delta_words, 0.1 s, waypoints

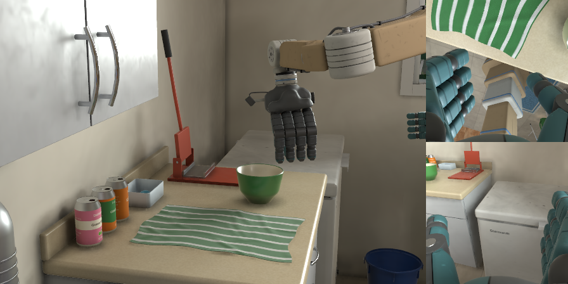R 823 484 2231, -99 13 2, 2 2 100, 156, tips 0 -96 181, 43 93 184, 14 93 184, -14 93 184, -43 93 184. L 216 390 1537, 9 99 -15, -5 15 99, 89, tips 0 62 181, 43 -52 184, 14 -52 184, -14 -52 184, -43 -52 184. Camera 1521, 0 23 97, 100 0 0

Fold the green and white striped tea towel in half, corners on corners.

R down 1 tipaway 0 L left 8 down 23 near 22 tipnear 2 ccw 16 tipleft 2 close 27t500486500i500515500m500515500r500515500l500515500
